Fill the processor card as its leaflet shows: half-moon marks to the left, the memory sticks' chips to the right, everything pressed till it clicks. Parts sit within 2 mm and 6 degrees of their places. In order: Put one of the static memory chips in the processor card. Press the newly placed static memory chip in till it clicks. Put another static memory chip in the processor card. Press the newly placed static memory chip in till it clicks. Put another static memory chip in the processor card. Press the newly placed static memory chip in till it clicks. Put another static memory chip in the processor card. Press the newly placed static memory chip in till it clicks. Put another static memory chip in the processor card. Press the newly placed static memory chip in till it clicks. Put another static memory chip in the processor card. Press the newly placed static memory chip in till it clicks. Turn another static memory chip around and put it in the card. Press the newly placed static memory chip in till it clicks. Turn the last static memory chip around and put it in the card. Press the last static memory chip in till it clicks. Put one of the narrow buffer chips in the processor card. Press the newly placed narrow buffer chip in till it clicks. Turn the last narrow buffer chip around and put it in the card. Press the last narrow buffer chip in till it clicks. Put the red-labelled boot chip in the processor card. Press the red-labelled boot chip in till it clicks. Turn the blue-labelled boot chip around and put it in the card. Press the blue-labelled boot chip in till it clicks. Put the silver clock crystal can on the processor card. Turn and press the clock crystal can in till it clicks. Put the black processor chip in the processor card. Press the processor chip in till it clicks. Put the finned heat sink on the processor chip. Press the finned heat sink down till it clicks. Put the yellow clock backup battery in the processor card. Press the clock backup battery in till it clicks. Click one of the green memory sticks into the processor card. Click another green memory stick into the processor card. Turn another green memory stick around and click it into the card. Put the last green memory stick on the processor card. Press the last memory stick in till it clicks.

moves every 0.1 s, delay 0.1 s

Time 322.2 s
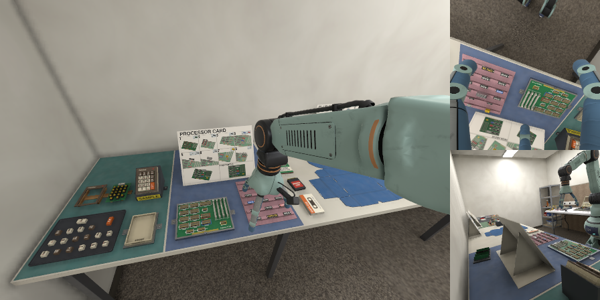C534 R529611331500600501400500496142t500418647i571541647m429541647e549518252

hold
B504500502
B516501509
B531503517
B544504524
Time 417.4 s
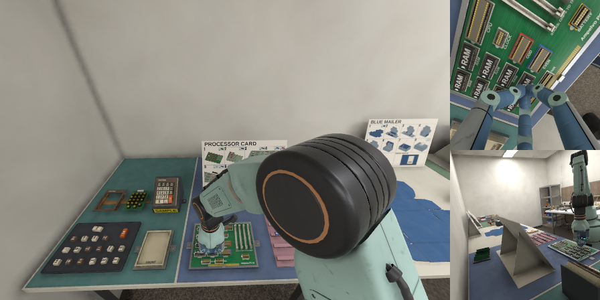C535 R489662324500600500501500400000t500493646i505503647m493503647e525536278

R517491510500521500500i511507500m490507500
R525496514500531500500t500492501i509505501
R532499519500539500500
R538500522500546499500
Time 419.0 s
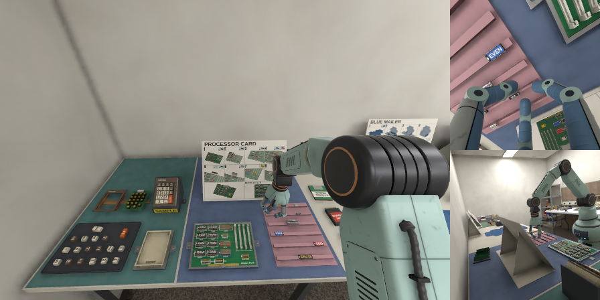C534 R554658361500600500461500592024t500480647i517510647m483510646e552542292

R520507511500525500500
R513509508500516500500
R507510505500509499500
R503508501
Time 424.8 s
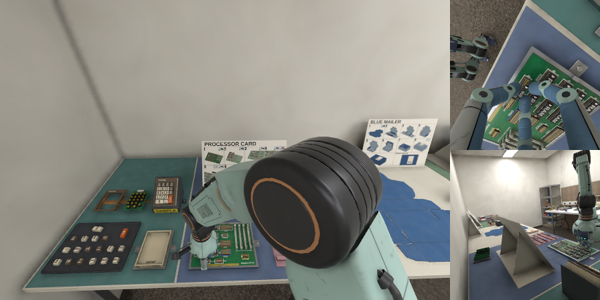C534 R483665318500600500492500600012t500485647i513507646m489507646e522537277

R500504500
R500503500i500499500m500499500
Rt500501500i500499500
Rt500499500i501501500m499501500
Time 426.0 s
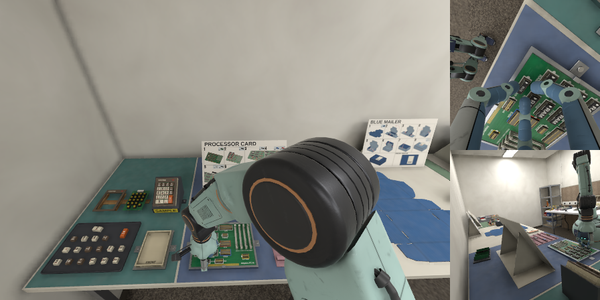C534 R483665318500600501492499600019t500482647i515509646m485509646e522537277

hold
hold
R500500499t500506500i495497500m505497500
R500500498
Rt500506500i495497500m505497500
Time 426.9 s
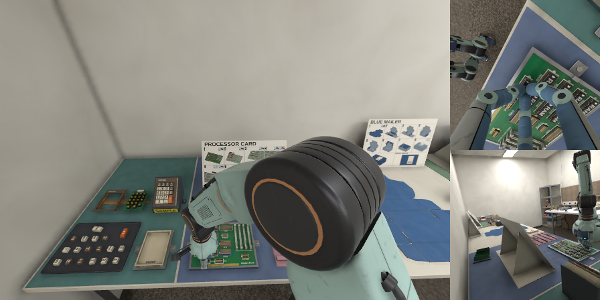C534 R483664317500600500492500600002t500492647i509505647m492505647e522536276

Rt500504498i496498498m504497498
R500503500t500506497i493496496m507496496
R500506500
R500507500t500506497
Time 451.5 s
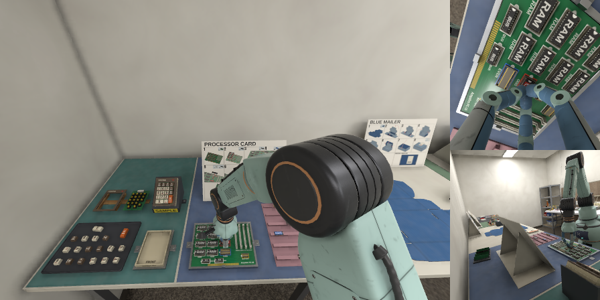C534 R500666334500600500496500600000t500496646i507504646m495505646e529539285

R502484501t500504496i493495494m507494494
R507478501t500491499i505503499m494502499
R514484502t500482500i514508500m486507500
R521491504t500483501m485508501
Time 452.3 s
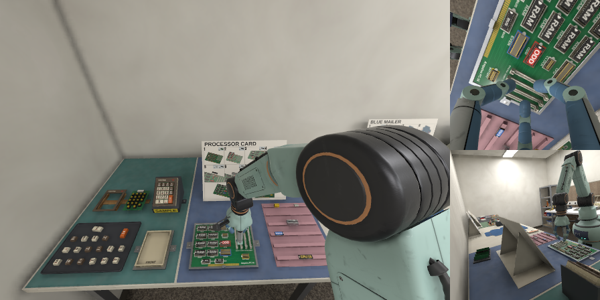C534 R515658336500600500496500600032t500476647i520512646m479512646e538533280

R556500510
R554500509
R549500508
R543501508
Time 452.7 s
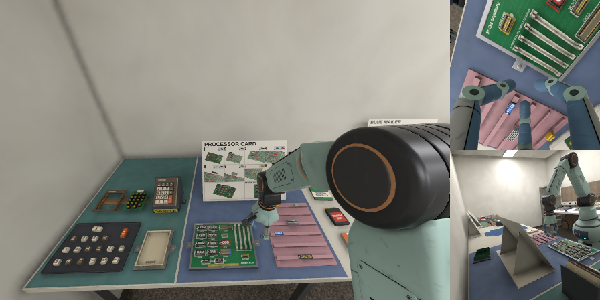C534 R539658340499600500496500600033t500476647i521512647m479512647e547533281

R534504507
R525507505
R516509503
R509510501
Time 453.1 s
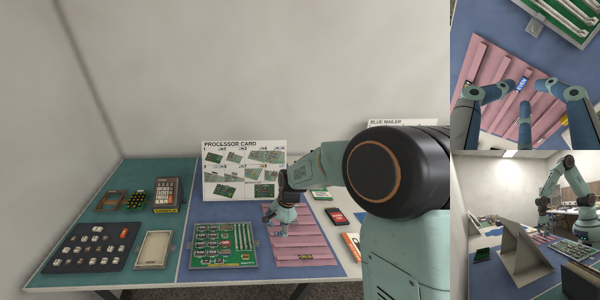C534 R554660343500600500496500600033t500476647i521512647m478512647e553534283

R504508501
R501505500
R500503500
hold
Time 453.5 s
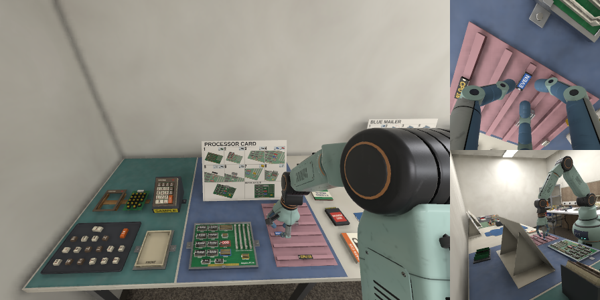C534 R557663343500600500496500600033t500476647i521512647m478512647e554536285

R499500500
hold
hold
hold
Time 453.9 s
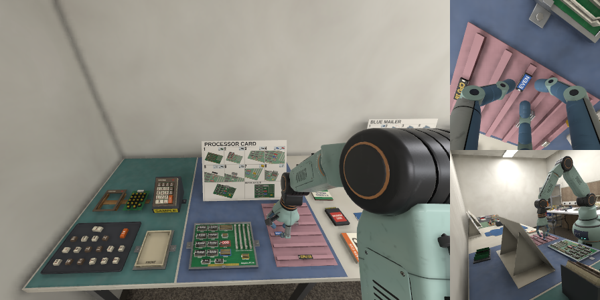C534 R557663343500600500496500600033t500476647i521512647m478512647e554536285

R500506500
R499511500500501500500
R499513500
R499513501
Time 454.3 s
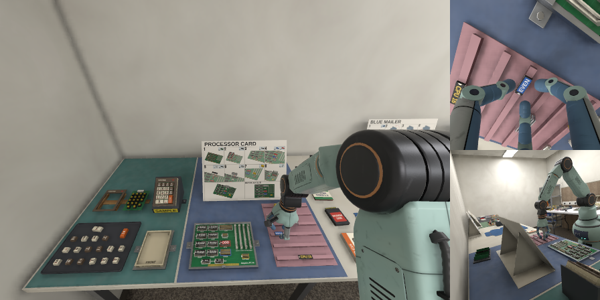C534 R556666343500600500497500600033t500476647i521512647m478512647e554537287

R500511500
R500507500
R500503500
hold
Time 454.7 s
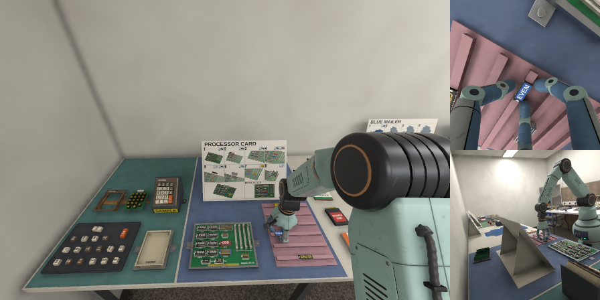C534 R556670344500600500497500600033t500476647i521512646m479512646e554540289

Rt500506500i496498500m505497500
Rm508495500
Rt500506500i496498500m504498500
Ri496498500m504498500
Rt500502499i498498499m502499499
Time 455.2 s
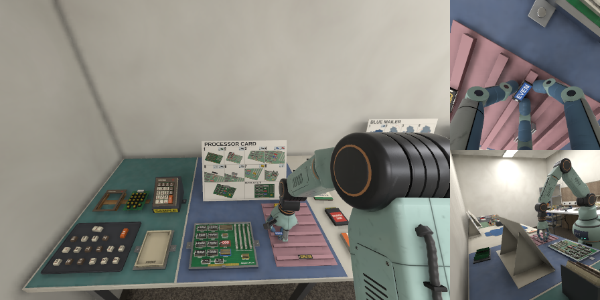C534 R556670344500600500497500600024t500481647i518511647m484510647e554540289

R500502500m502498499
hold
hold
hold
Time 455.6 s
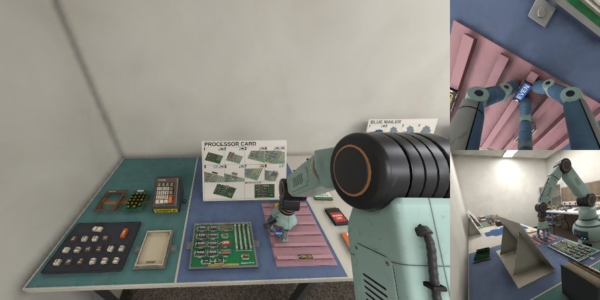C534 R556670344500600500497500600022t500481647i517510646m485510646e554540290

R500497500
R500491500
R498484499501497500500
R496479499501493500500
R492477497500487500500
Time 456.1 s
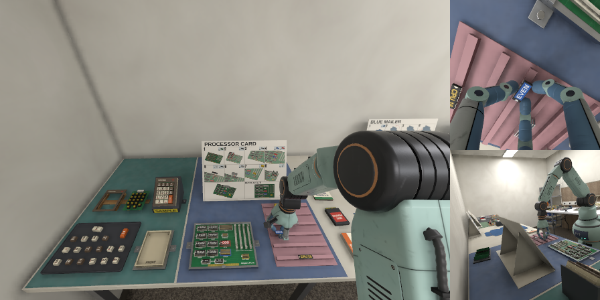C535 R556666343500600500495500600022t500481647i517510646m485510646e554538287

R487480496500479500500i500499500m500498500
R481488493499469501500
R476496491499461501500
R472500490500454500500
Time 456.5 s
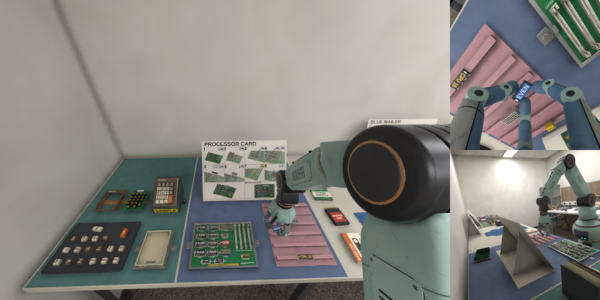C534 R550658341500600500464500593023t500481647i517511646m484509647e552533281

R468500489500448500500
R467500488500446501500
R467500488500445501500
R468500488500446501500
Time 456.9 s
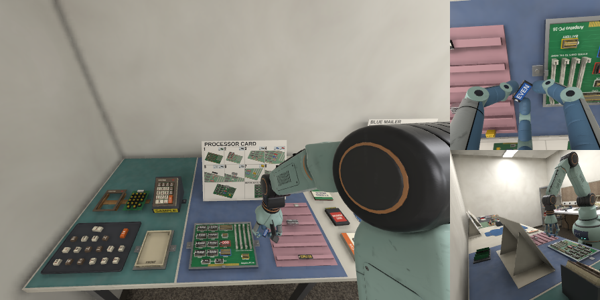C534 R537658336500600500409500542023t500481647i517511646m484509647e547532279

R467500488500445501500
R467500488500446501500
R467500488500446501500
R467500488500446501500
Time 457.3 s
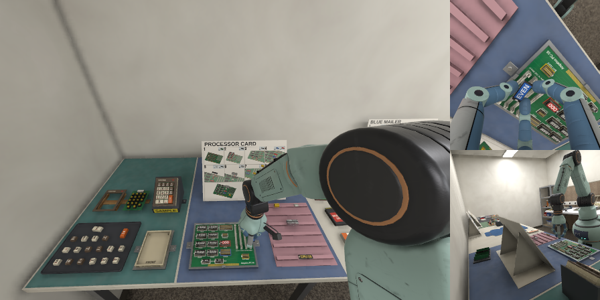C534 R522658331500600500407500462023t500481647i517511646m484509647e541531277

R468500488500447500500
R470500489500450500500
R474501491499457501500
R479505493499465501500
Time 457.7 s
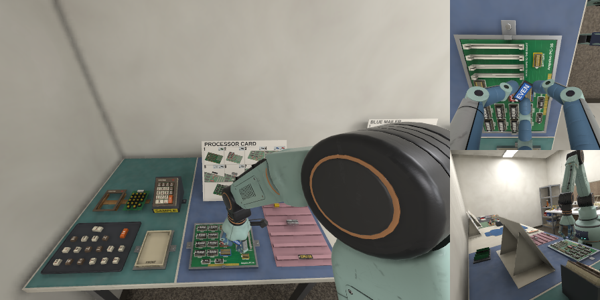C534 R508658326500600500462500408023t500481647i517511646m484509647e536531275

R485508495500475501500
R490510496500484501500
R495510498500491500500
R498508499
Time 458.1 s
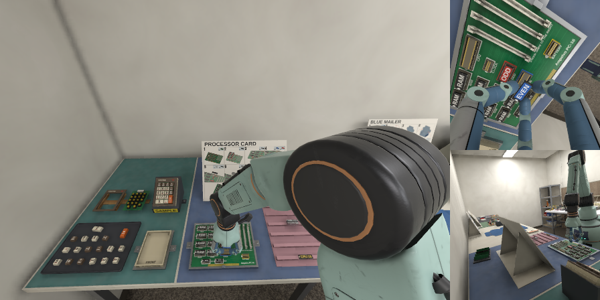C534 R501661323500600499502499400023t500481647i517511646m484509647e532533277

R500506500
R500503500500500501500
hold
hold
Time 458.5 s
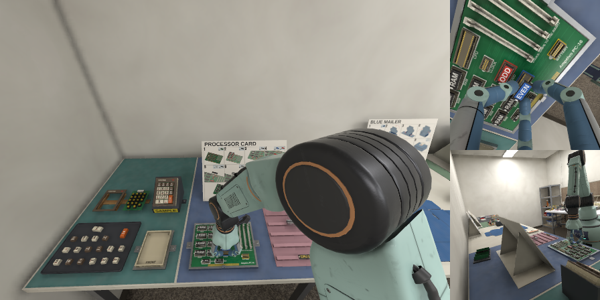C534 R501664323500600499506499400023t500481647i517511646m484509647e531534278

R501502500501499500500
R501505500
R500506499500499499500
R500506499500499499500
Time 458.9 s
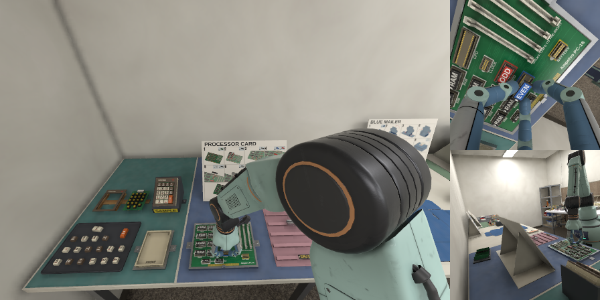C534 R501665323500600500507500400023t500481647i517511646m484509647e530534278

R500505500500499500500
R501504500m501499499
Rt500501500i500499500
Rt500499500i501501500m499501500
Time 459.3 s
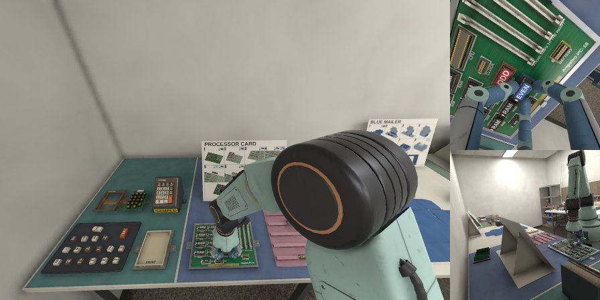C534 R501667323500600500508500400023t500481647i517511646m484509647e530535280

Rt500497500i502501500m497501500
Ri502501500
hold
Rm499501500
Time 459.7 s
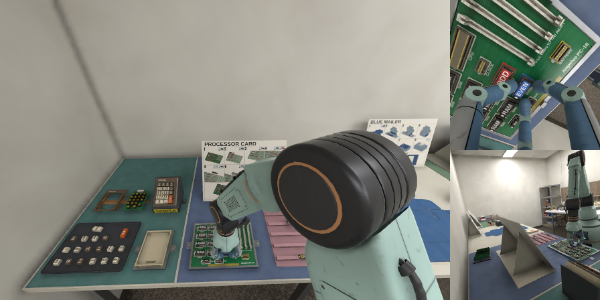C534 R501667323500600500508500400027t500478647i519511646m482510646e530535280

R500495500
R500491500i500499500
hold
R500498500
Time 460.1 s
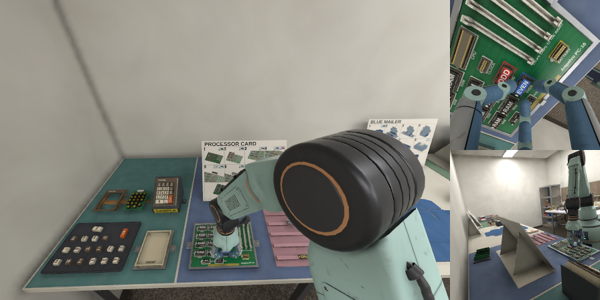C534 R501665323500600500508500400028t500477647i519512647m481511646e530534279

hold
hold
R500500502t500507500i495497500m505497500
R500500503t500506500i496498500m504498500
R500500503t500506500i496498500m504498500
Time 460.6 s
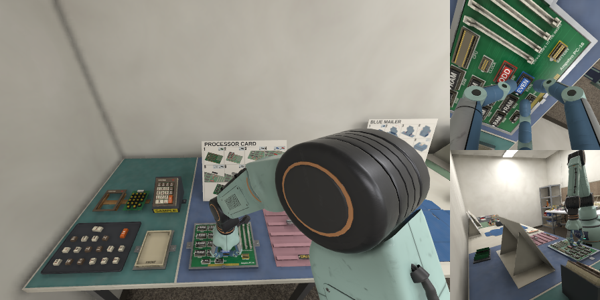C534 R501665324500600500508500400026t500479647i518510647m482511646e530534278

Rt500506500i495498500m504497500
Rt500506500i496498500m504497500
Rt500506500i495497500m504497500
Rt500506500i495497500m505498500
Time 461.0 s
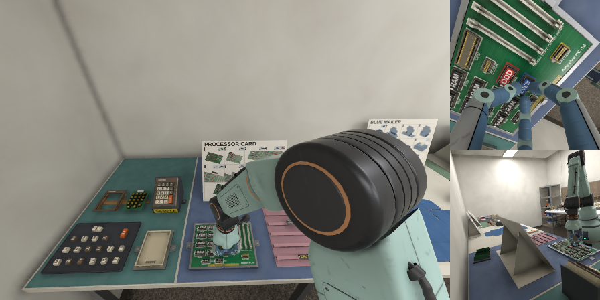C534 R501665324500600500508500400012t500487647i513508647m487507647e530535279

Rt500506500i495497500m505498500
Rt500505500i495497500m505498500
Ri495497500m505497500
R500503500t500503499i497498499m502498499
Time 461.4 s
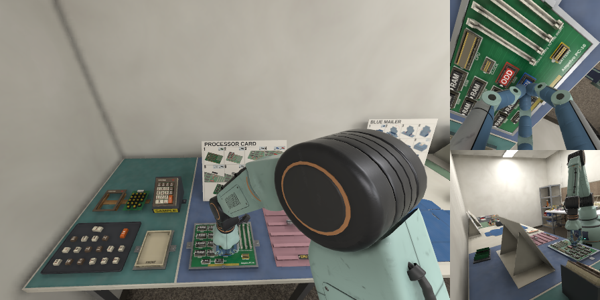C534 R501665324500600500508500400001t500494648i508505647m492505647e530535279

R500506500t500506497i494496497m506496497
R500506500t500505497m505497497
R500508499t500507496i492495495m508495495
R500509499t500511494i487492492m513492492
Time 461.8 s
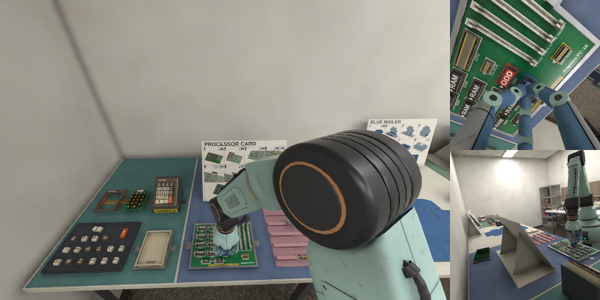C534 R501666325500600500508500400000t500494648i507505648m493505647e530535279

R500511499t500513493i485490490m515491490
R500512499
R500513499
hold
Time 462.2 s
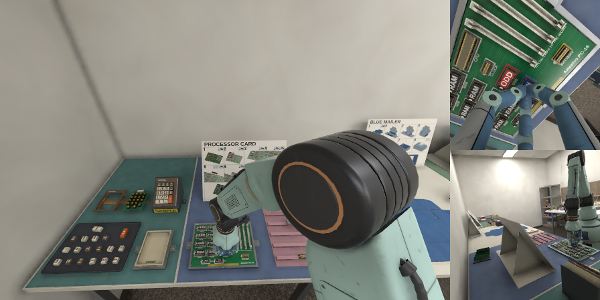C534 R501666325500600501508501400000t500495647i506505647m494505646e530535280

hold
R500503499
R500494499m514491491
R502484501499503500500t500505496i492495494m507495494
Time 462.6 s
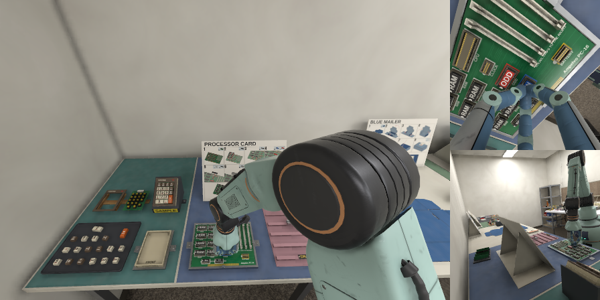C535 R501666324500600500508500400000t500495647i506504647m494504646e530535279

R506478503500507500500t500492499i505502498m495502498
R513483508500513500500t500483500i513507500m487507500
R520491513500521500500t500484500i514507501m487507501
R528497519500531500500
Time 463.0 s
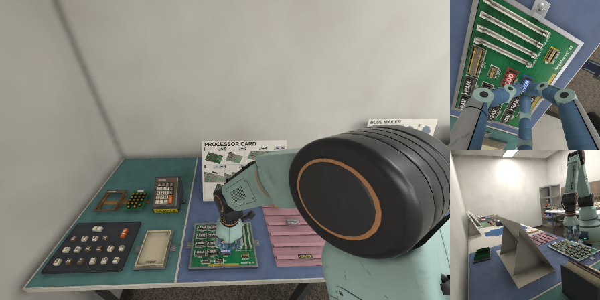C534 R505659327500600500493500400015t500483646i513508646m487508645e533532276

R537499523500540499500t500496500
R544500527500547499500
R548500531500552500500
R550500532500554500500
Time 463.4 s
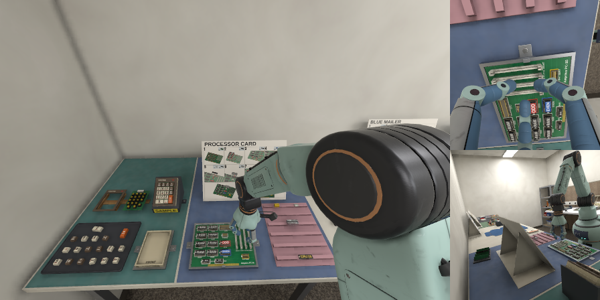C534 R522658338500600500434500425030t500477646i520511647m480511646e540533279

R550501532500554499500
R551501532500555499500
R551500532500555499500
R551500532500555499500
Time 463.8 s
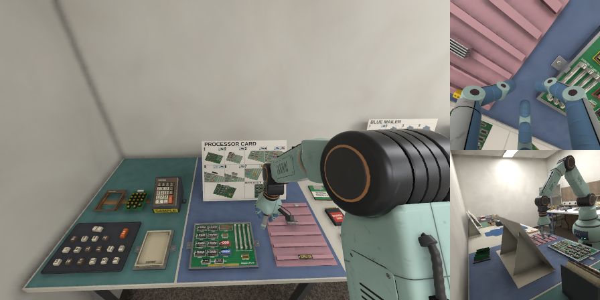C534 R545658352499600500400499498031t500477646i521511647m480511646e548537286

R551500532500555499500
R551501532500555499500
R549501531500554499500
R546501529500550499500
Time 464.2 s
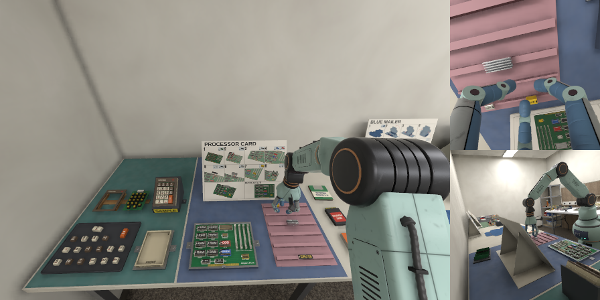C534 R567658365499600500431500572031t500477646i521511647m480511646e558545294

R540501526500544499500
R531502520500535499500
R523504514500525499500
R515507509501516499500
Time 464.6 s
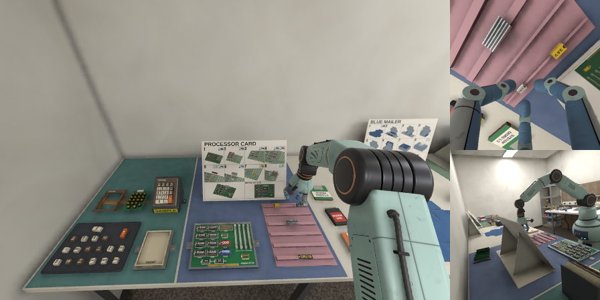C535 R583659376500600499484501599031t500477646i521511647m480511646e566554301

R509509506501509500500
R503508503500504500500
R500505501
R499502500
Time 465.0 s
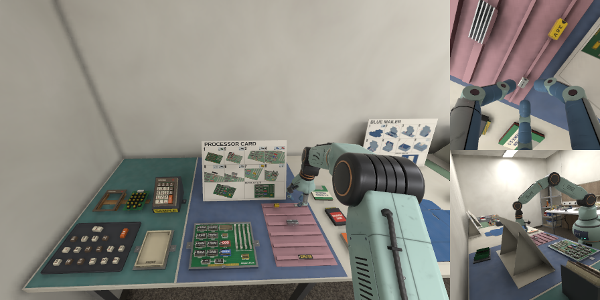C534 R586662378500600499497501600031t500477646i521511647m480511646e568559304

hold
hold
hold
R500505499500501500500
R500511499
